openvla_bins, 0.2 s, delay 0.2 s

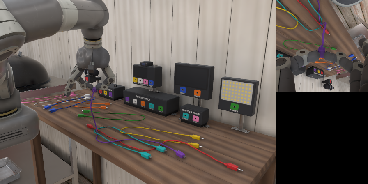R -166 -14 870, -9 81 58, -100 -5 -8, 8, tips 0 -17 159, 30 94 176, 0 14 160, -30 95 177. Base. Camera 392, 0 -97 -25

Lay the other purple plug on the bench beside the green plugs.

100 141 155 129 86 116 0 128 128 128 128 128 128 128 128 128 128 128 128 128 128 128
